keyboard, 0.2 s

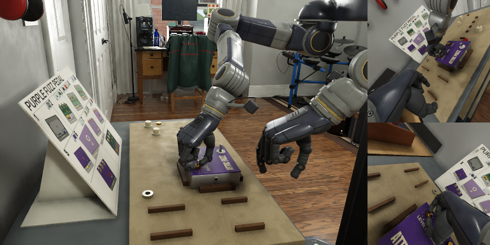R 37 350 629, 3 100 2, -84 3 -54, 4, tips 15 33 105, 18 60 107, 7 44 72, -10 40 65, -21 39 58. L 190 274 494, -2 100 1, 97 2 -25, 28, tips 15 -17 124, 15 -76 125, 6 -43 74, -10 -40 66, -21 -39 59. Base. Camera 405, 0 34 94, 100 -1 0

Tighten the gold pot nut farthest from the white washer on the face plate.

R> e13 j1 x4 thumb 1 5 -3 index 2 -4 -3 middle 0 0 -2 ring 0 0 -2 little 0 0 -1 L> x1
